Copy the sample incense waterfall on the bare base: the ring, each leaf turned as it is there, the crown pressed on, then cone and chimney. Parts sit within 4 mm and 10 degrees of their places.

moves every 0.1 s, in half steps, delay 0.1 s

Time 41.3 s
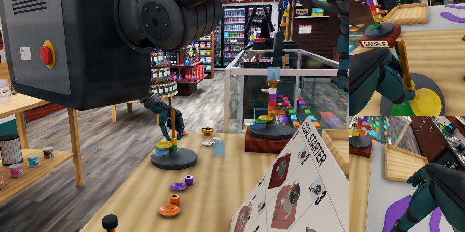C514 R594520413499600500570501571096t515488623i521606624m504606625r487607622e536428327 L499581513510591459403500477012t515472624i515434625m507455563r490457556e389501539

Lm500502507r500503506
Lt500502500m500502507r500502508
Lm500500506
Lr500500504
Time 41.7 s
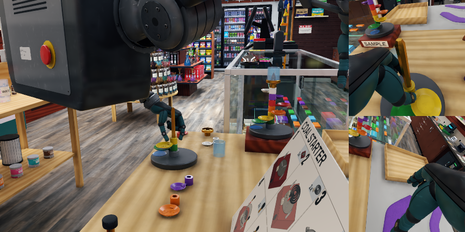C514 R594520413499600500570501571096t515488623i521606624m504606625r487607622e536429327 L499581513510591459403500477020t515478624i515428625m507457570r490460562e390501539

Lm500499503
hold
hold
L497486512
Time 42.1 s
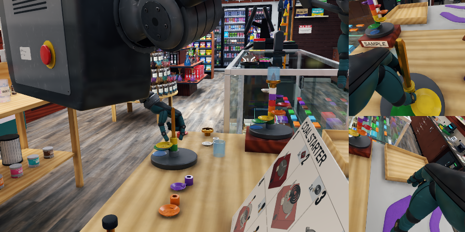C514 R594520413499600500570501571096t515488623i521606624m504606625r487607622e536429327 L499581513510591459403500477020t515478624i515428625m507457574r490460565e390501539

L494470526t500505500i499496500
L491446543
L488426549i500496500
L491404535r500500501
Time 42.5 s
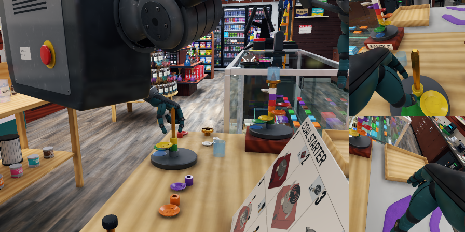C514 R594520413499600500570501571096t515488623i521606624m504606625r487607622e536429327 L498573520510591459403500477026t515482624i515425625m507456574r490460565e387498538

L497394510
L501392484500504502500
L503400462500506502500
L505426432500510500500
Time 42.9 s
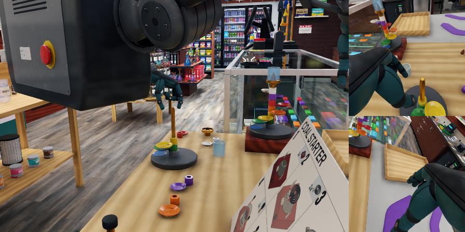C514 R594520413499600500570501571096t515488623i521606624m504606625r487607622e536429327 L497552520509591459402500479028t515482624i515423625m507456574r490460566e381492536

L507456406500514500500e513484509
L510480390500518500500e529494514
L511494386500518500500e541502517
L509504384500520500500
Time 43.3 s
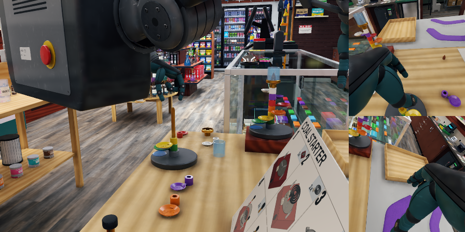C514 R594520413499600500570501571096t515488623i521606624m504606625r487607622e536429327 L498543501505591459401500489028t515482624i515423625m507456574r490460566e383489538

L509510386500520500500
L508524390500520500500
L508542396500518500500
L507562406500518500500
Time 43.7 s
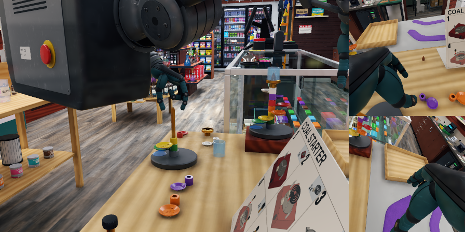C514 R594520413499600500570501571096t515488623i521606624m504606625r487607622e536428327 L500547477498591459400500503028t515483624i515423625m507456574r490460566e395492542

L506576418500520500500e572546505
L506586426500520500500e566554499
L505590432500518498500e563558491
L505592434500516498500
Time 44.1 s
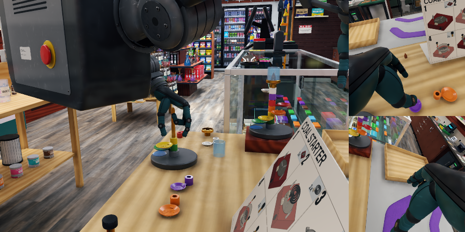C514 R594520413499600500570501571096t515488623i521606624m504606625r487607622e536428327 L501563460492591460401499517028t515483624i515423625m507456574r490460566e411502543

L505592436500518498500
L505588438500516500500
L504580444502514500500
L503562458502512500500
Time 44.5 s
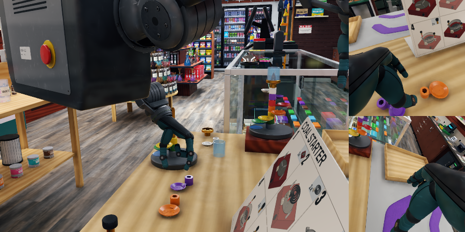C514 R594520413499600500570501571096t515488623i521606624m504606625r487607622e536428327 L501582447488591461404499529028t515483624i515423625m507456574r490460566e422515538

L500542472500508500500
L501520488500504498500
hold
hold
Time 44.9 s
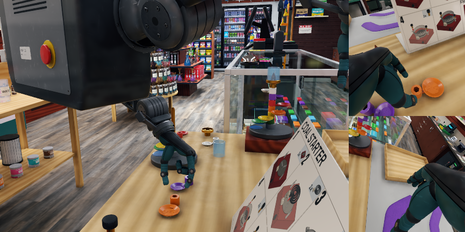C514 R594520413499600500570501571096t515488623i521606624m504606625r487607622e536428327 L501590442486592462406500534028t515483624i515423625m507456574r490460566e428522535

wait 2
L498512496
L495524490t500499500
L493532485t500495500i500505500m500500499r500500499
L495532488t500497500i500503500m499500500
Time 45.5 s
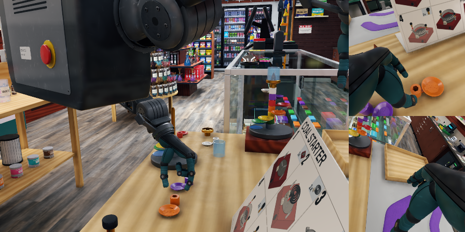C514 R594520413499600500570501571096t515488623i521606624m504606625r487607622e536428327 L501592441486592462406500534028t515482624i515423625m507456574r490460566e427524534

L497530490t500495500i500505500e505514490
L497524492t500501500i500501500m500500501
L498514494t500501500r500500501
Li500499500
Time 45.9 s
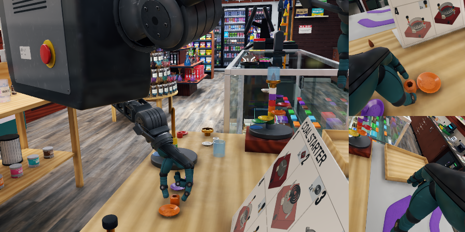C514 R594520413499600500570501571096t515488623i521606624m504606625r487607622e536428327 L500598439486592462406500534021t515478624i515428625m506457574r490460565e428527531

hold
Lt501495500i500506500
Lt500488500i500512500
Li500512500
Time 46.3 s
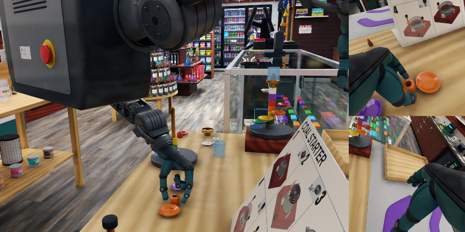C514 R594520413499600500570501571096t515488623i521606624m504606625r487607622e536428327 L500599439486592462406500534019t515477624i515430626m506456574r490460566e428528531

Lt500498499i500503499r500500499
Lt501494498i501507497m500500498r500499498
Lt501488497i502512496m500500497r500500497
L500496500t501486497r500500497
